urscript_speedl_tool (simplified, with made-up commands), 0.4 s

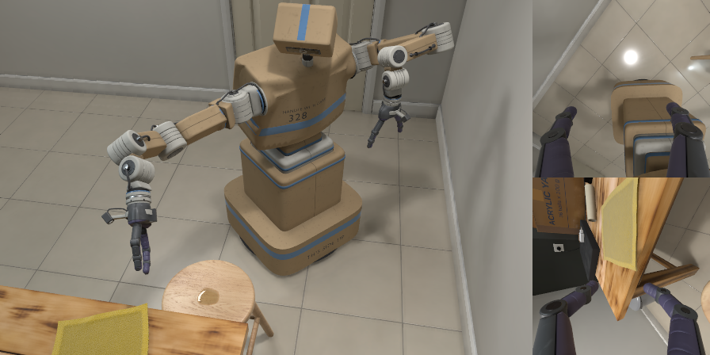R -326 882 679, 11 53 -84, -6 85 52, 65, tips 0 -41 146, 0 41 147. L 386 1038 1350, 0 100 1, -83 0 -56, 126, tips 0 75 146, 0 -74 147. Camera 1701, -3 67 74, 100 4 0

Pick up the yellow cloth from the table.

right: speedl(in_tool([0.007, 0.016, 0.036, 0.00, 0.00, 0.00]), a=5)
right: rq_move(123)
right: set_thumb([0.000, 0.000, 0.000])
right: set_index([0.000, 0.000, 0.000])
left: speedl(in_tool([0.000, 0.000, 0.000, 0.00, 0.00, 0.00]), a=5)
left: rq_move(0)
left: set_thumb([0.000, 0.000, 0.000])
left: set_index([0.000, 0.000, 0.000])
